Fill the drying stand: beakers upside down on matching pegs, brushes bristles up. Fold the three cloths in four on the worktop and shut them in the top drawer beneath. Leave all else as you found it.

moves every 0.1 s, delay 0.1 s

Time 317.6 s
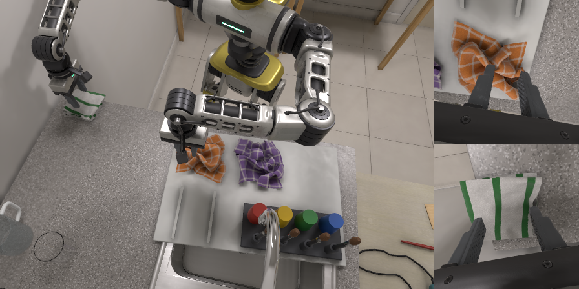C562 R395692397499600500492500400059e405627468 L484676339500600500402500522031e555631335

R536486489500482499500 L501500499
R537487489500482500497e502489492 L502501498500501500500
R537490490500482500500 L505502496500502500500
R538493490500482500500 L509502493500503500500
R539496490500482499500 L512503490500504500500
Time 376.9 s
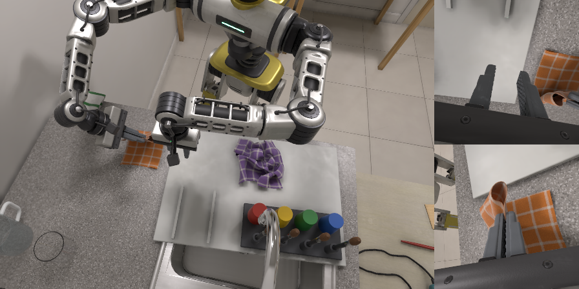C562 R449690355567574508482526405002e420636420 L479679339500600500402500522030e550631336

R498510490503500499500
R498510492502500500500
R498510494
R499509495501500500500
R500509496
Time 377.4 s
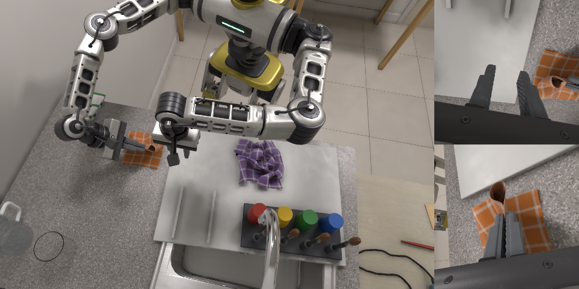C562 R448696350568573511482530406002e426641413 L479679339500600500402500522030e550631336

R500509497
R499508498
R499508498
R500508498
R500507498
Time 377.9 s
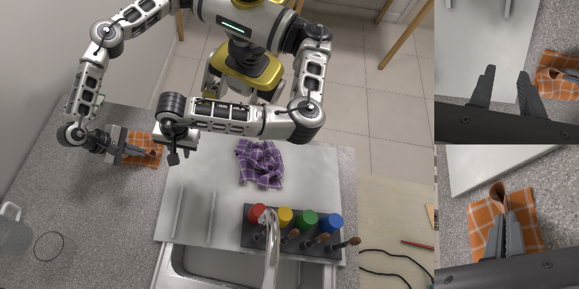C562 R448700349568573511482531406002e428644411 L479679339500600500402500522030e550631336

R499505498
R499503499
hold
hold
R500500499499500500510
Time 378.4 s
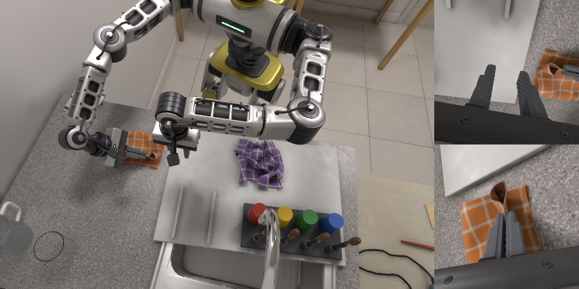C562 R448702348568573511482531406002e429646410 L479679339500600500402500522030e550631336

R500500497498500500508
R499501496497499500500
R499502495496499500509
R499502494494499500500
R498501494494499500506
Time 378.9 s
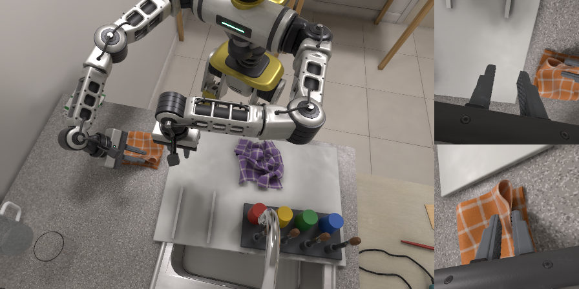C562 R448703346568573508483525405019e429646410 L479679338500600500402500522030e550631336

R498501493494498501500
R499501492493499502503
R498501491492499504500
R497500490491499506500
R498499489491499506500
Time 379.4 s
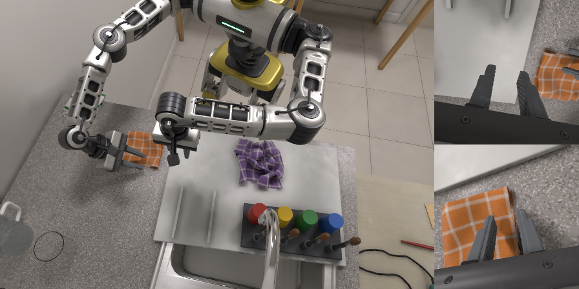C562 R447703342565576499485512402028e428645411 L479679339500600500402500522030e550631336

R498497490492500506506
R498492493495500504500
R498488496498500503504
R499486501500500504500
R499487506501500507503
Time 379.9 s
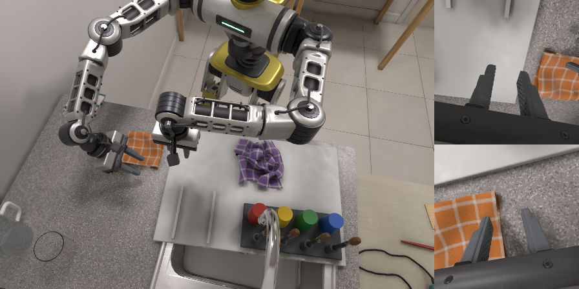C562 R446700338558581492485500401038e426640413 L479679339500600500402500522030e550631336

R499488512502500511500e492472511
R499490516503500513504
R499490518503500514500
R498491519503500515503
R498491518503500514500
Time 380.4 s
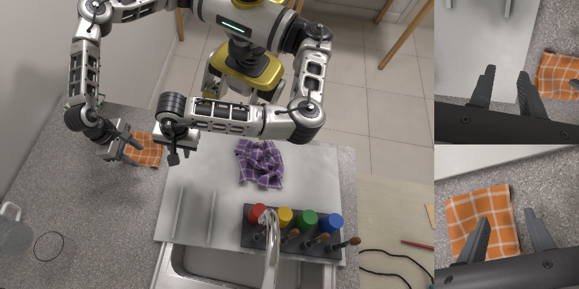C562 R445694346539592494485500401049e422625420 L479679339500600500402500522030e550631336

R499491516503500513500
R499493512503500510500
R499495508502500506500
R500498504501500503500
hold
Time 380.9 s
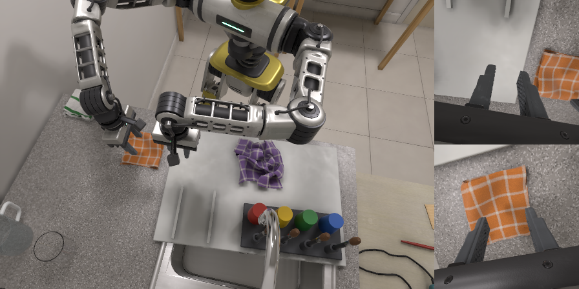C562 R444690352521598497485500401048e422617423 L479679339500600500402500522030e550631336

R500500500
hold
R500501500500500500504
R501503501500500502500
R503507501501500504507
R506512502502501507500
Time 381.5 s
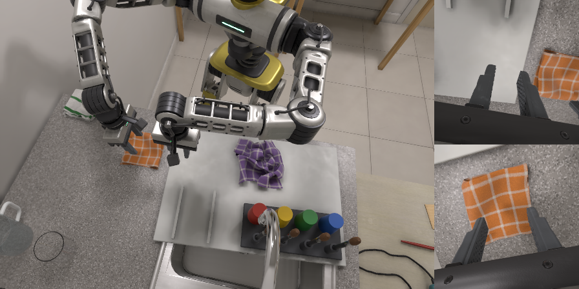C562 R445691353518598497485500401059e423616422 L479679339500600500402500522030e550631336

R508518503502501510504
R508519503502501511500
R508519503502500510500e508504488
R509521503503499509500 L495496502
R503516500
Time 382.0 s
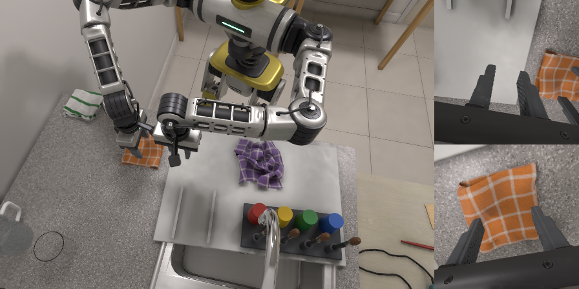C562 R448700354503600500483500401063e427617417 L479679339499600500403500522030e550631336

R500514500
R499512500e498509498
R499509501e496510500
R500507501e496509501
R500505500e498506500
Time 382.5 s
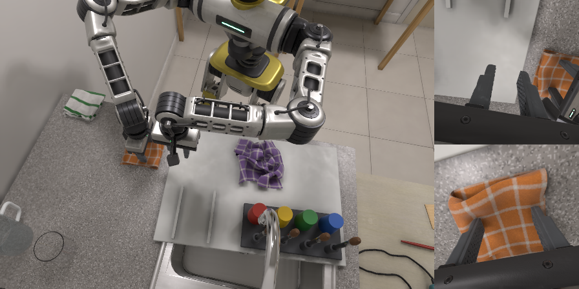C562 R449707355500600500483501401063e427621416 L478679339500600500402500522030e550631336

R499504500
R494501501
R489501502
R482501504500501500500
R477501505
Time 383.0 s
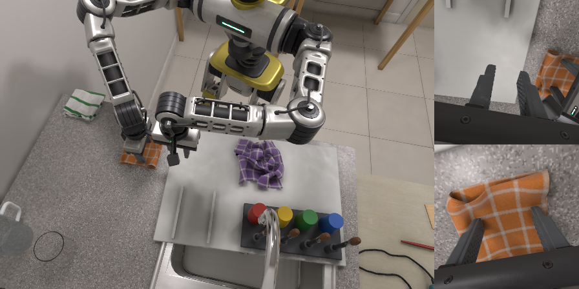C562 R446708355500600500483500401063e425623418 L479679339500600500402500522030e550631336

R474501506
R473501506500501500500
R473501506
R473501506501501501500
R473501506
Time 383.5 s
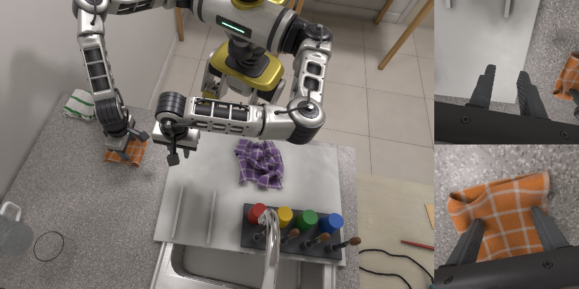C562 R431708357500600500482500402063e420625423 L479679339500600500402500522030e550632336

R474501505500501500500
R474501506
R474500506500501500500e492509510
R473500505
R474501505500502500500
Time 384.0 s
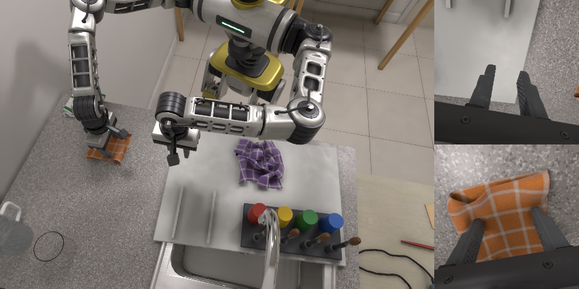C562 R417708360500600500480500402063e416628428 L479679339500600500402500522030e550631336

R477501504
R481500504
R488496503
R494492501
R498485499
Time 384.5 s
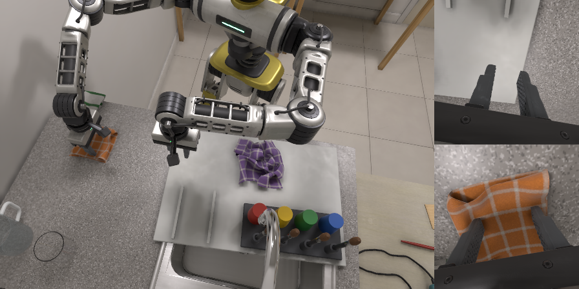C562 R407707361500600500479500402063e414629430 L478679339500600500402500522030e550631336

R500481499
R501479500
R500480500
R500484500
R500490500
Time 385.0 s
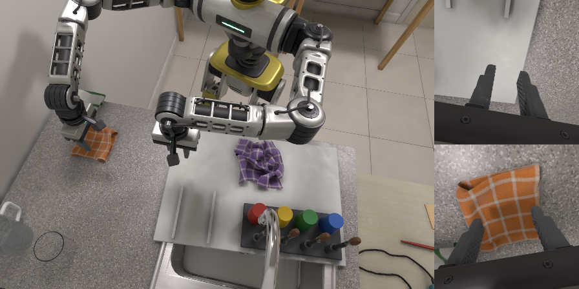C562 R407697361500600500479500402063e414625431 L479679339500600500402500522030e550631336

R500495500
hold
hold
hold
R504500502500498500500 L502500499
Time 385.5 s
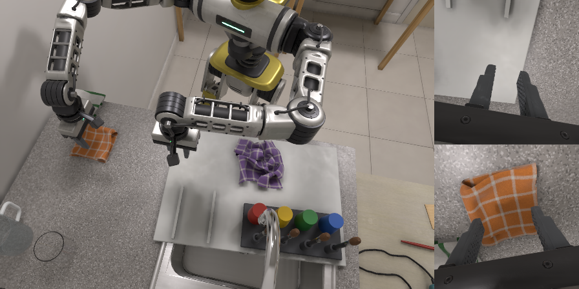C562 R407695361500600500479500402063e415624431 L479679339500600500402500522030e550631336

R509498503500496500495 L506501498
R516495506500492500500 L511501496
R523492508500488500494 L515501494
R529491510500485500500 L519502493
R533490511501483500494 L521502492
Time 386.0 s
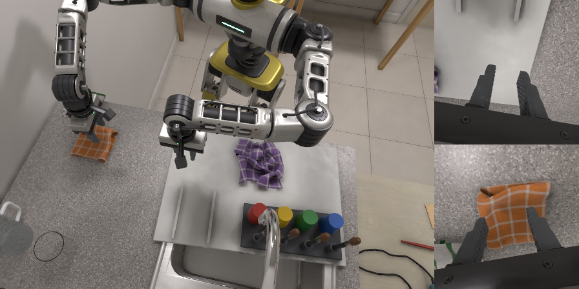C562 R416692365500600500496500400052e413621436 L485679336500600500402500522030e557632334

R535490512501482500500e501487508 L522502491
R535490512500482500495 L522502491
R536491510500482499500 L522502491
R539492507500482499500 L522502491
R542494503501483500500 L522503491
